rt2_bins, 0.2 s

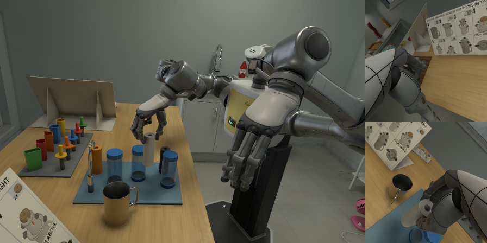R 660 180 233, -1 0 -100, 100 1 -1, 32, tips 14 25 134, 25 73 135, 6 74 135, -11 45 63. L 608 569 365, 0 0 -100, -91 -42 0, 104, tips 9 10 133, 25 -112 135, 6 -113 135, -11 -113 131. Base. Camera 908 854 601, -44 -81 -39, -89 44 10

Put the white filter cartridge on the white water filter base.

0 128 117 172 128 128 128 212 128 129 128 128 128 128 128 128 128 128 128 127 128 128 128 128 128 128 0 128 128 128 128 128 128 128 128 128 128 128 128 128 128 128
